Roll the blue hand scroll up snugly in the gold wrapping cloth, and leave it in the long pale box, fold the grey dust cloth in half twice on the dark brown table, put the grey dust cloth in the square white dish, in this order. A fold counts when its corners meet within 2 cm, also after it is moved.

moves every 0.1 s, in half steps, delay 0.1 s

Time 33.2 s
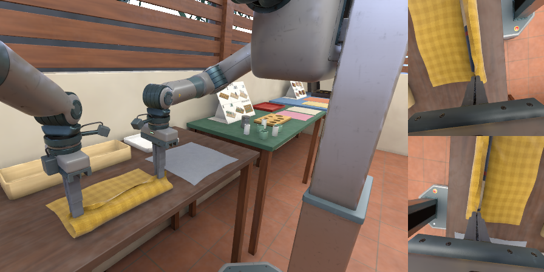C519 R466595414498600502424497565002e515518483 L424595365498600502576503435002e434475297

hold
R500500503
L501498501
hold
hold
hold
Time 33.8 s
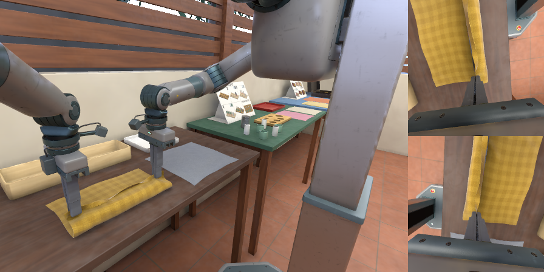C519 R465595415498600502424497565002e515518483 L423595366498600502576503435002e433476298

hold
R503498500500500500522 L503498500500500500522
hold
hold
hold
R501494501 L503492500
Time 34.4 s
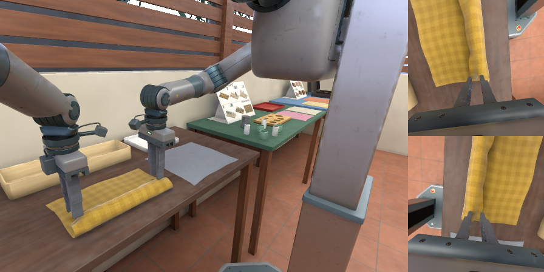C519 R465595415498600502424497565024e515518483 L423595366498600502576503435024e433476298

R500476503 L501474501499498501500
R501460513 L504456507499492501516
R510454545e507484544 L517456517500470500500
R519460579500500500503e524486572 L535466525500446500518
R529472611 L552482532500426497500
